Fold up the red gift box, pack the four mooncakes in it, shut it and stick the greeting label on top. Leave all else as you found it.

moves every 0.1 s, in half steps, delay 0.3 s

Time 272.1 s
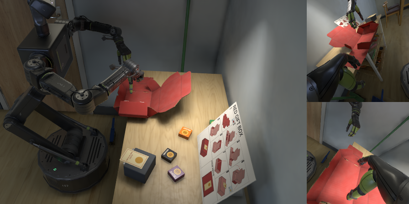C542 R478740548499600499520501598096t515487623i524606624m506606625r490540566l479539560e428699467 L456759630497597476438517577059t515491625i524416626m506417626r491460566l479461559e377722696

R498536506 L542482447488488528500m500499500
R498536506 L543484450489486526500
R498536506e502512507 L543484450487486525500i500499500
R498536506 L541484449487486525500
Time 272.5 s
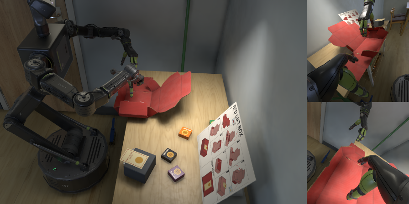C542 R478748549499600499519501598096t515487623i524606624m506606625r490540566l479539560e428704469 L465755619480592466428510569096t515512623i523396625m506394625r491460566l479461559e394732687

R496532505 L540488455485486525500
R497526503 L536490462481484522500
R498520501 L531494469477482516500
R498516501 L529496477475478514500
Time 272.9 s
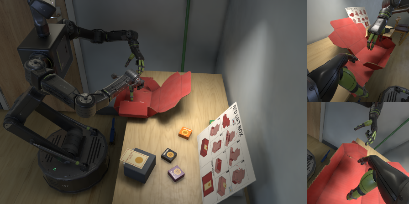C542 R478756551499600499519501598096t515487623i524606624m506606625r490540566l479539560e428707470 L474752607466582454420501561096t515512623i523393624m506394625r491460566l479461559e407736677

R498512499 L526500480473478513500
R498512499 L526500480473478515500
R498512499 L526500480473478515500
R498512499 L526498480473478513500
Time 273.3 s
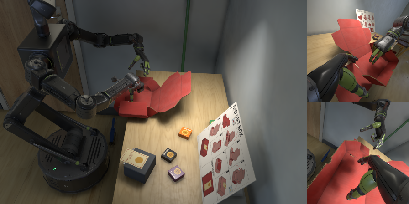C542 R478762551499600499519501598096t515487623i524606624m506606625r490540566l479539560e428710471 L482751600462568437413498550096t515512623i523394624m506394625r491460566l479461559e412739670

R498512499 L524498480473478513500
R498512499 L524500480473476513500
R498512499 L525500478473476513500
R498512499 L525500478473478515500
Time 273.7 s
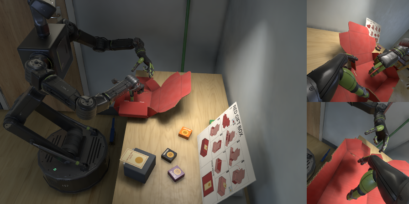C542 R478765551500600499519501598096t515487623i524606624m506606625r490540566l479539560e428711471 L488750595467548419407496535096t515512623i523394624m506394625r491460566l479461559e411744665

R498514499 L525500478473480513500
R498514499 L521500477476480512500
R498516499 L514500473480484511500
R498516499 L506500471488488507500
